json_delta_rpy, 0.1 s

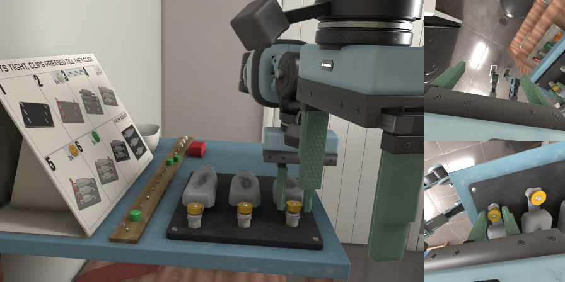R 410 -82 51, 0 0 -100, 97 -24 0, 31. L 492 207 182, 0 0 -100, 0 -100 0, 110. Base. Camera 640 464 303, -16 -95 -25, -99 15 3

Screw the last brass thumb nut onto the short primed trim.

{}
